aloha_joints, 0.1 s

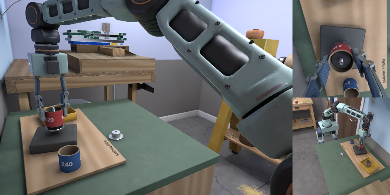R joints -3 52 33 52 -26 83 -158, 642 193 121, 0 0 -100, 12 -99 0, 52. Torso joints 299. Base. Camera 13 257 347, 80 -53 -28, -54 -84 5
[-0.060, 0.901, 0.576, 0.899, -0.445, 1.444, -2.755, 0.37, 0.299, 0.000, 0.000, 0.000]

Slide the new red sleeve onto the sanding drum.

[-0.057, 0.912, 0.572, 0.922, -0.448, 1.417, -2.751, 0.35, 0.299, 0.000, 0.000, 0.000]
